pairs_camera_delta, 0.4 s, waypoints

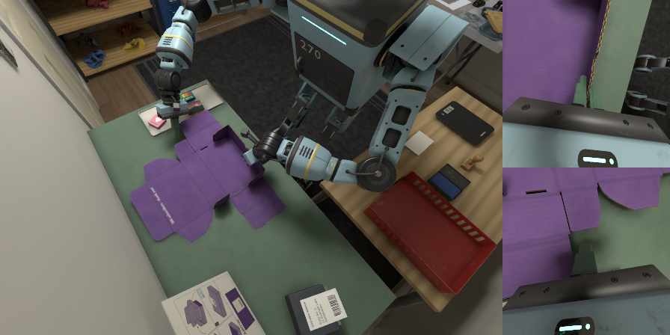R -308 -146 987, -2 83 55, -75 35 -56, 0. L -4 -41 954, -31 13 94, 79 -51 33, 3. Base. Camera 857, 4 -48 -87

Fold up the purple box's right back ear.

R: position x=+0 y=+28 z=+18 | L: position x=+0 y=+0 z=+1 rotation rx=+0.6 ry=-0.2 rz=+0.2 grip=-3 | base forward=+0 left=+0 turn_left=+0.0
